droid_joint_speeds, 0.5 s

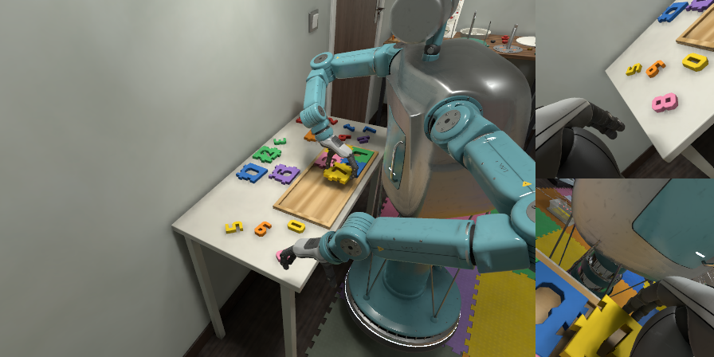R joints 85 39 -101 120 105 -64 -74, 286 -92 58, -1 1 -100, -83 56 1, 82, tips 15 0 125, 21 96 126, 4 97 125. L joints 51 98 -64 124 80 -30 1, 409 381 104, 0 1 -100, -88 48 0, 96, tips 15 12 123, 21 -106 124, 4 -106 125. Torso joints 235. Base. Camera 430 874 766, 10 -79 -61, -100 -7 -7

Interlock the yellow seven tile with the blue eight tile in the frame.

[-0.02, -0.03, -0.02, 0.01, -0.02, -0.05, -0.10, 0.18, 0.000, 0.000, 0.000, 0.000, 0.000, 0.000, 0.000, 0.000, 0.000, 0.00, 0.00, 0.00, 0.00, 0.00, 0.00, 0.00, 0.00, 0.000, 0.000, 0.000, 0.000, 0.000, 0.000, 0.000, 0.000, 0.000, 0.000, 0.000, 0.000, 0.000]
